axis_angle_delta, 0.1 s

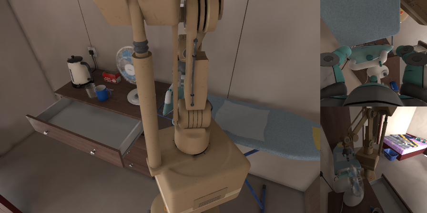R 382 -124 1055, 0 1 -100, 0 100 1, 104, tips 0 -63 119, 54 31 120, -54 31 120. Camera -475 288 1629, 74 -22 -63, -33 -94 -6

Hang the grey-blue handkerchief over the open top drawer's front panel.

position: -1.9 -5.3 -1.1; rotation: -0.88 0.33 -0.34 0.7; gripper: 10.5; thumb: 0.0 0.0 0.0; index: 0.0 0.1 0.0; middle: 0.0 0.1 0.0
